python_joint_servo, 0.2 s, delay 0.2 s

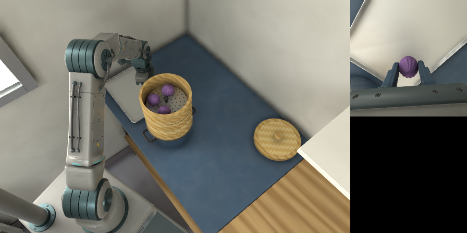R joints -30 45 -7 93 7 43 -99, 565 235 59, 0 0 -100, 88 48 0, 39. Torso joints 540. Camera 67 -350 1042, 38 34 -86, 59 -81 -5
arm.servo_j([-0.521, 0.777, -0.121, 1.627, 0.124, 0.746, -1.728])
arm.gripper.move(0.039)
torso.move(0.540)

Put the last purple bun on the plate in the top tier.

arm.servo_j([-0.543, 0.628, -0.152, 1.581, 0.110, 0.943, -1.717])
arm.gripper.move(0.038)
